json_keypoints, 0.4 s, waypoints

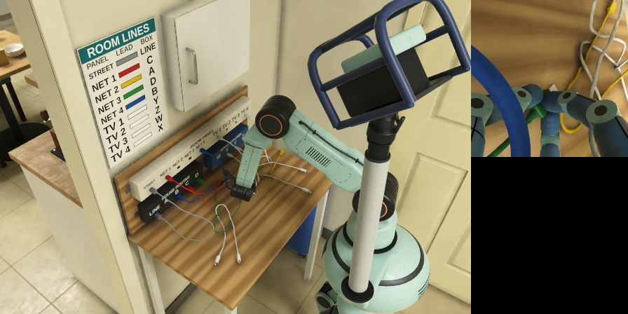R 499 -66 43, 40 -66 -64, -62 -71 34, 6, tips 0 -16 146, 2 1 144, -12 8 146. Base. Camera -186 913 1200, 46 -61 -64, -80 -60 -1
{"arm": {"points": [451.7, 12.8, 120.0, 507.1, -56.9, 38.4, 491.2, -75.1, 47.3], "thumb": [0.0, -15.6, 145.6], "index": [2.0, 1.1, 144.2], "middle": [-12.4, 8.1, 145.8]}, "base": [0.0, 0.0, 0.000]}

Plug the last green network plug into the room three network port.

{"arm": {"points": [448.8, 11.9, 146.4, 506.4, -57.4, 66.6, 494.4, -72.1, 73.1], "thumb": [0.0, -8.2, 142.6], "index": [-5.5, -3.0, 139.3], "middle": [-1.9, 1.1, 140.3]}}
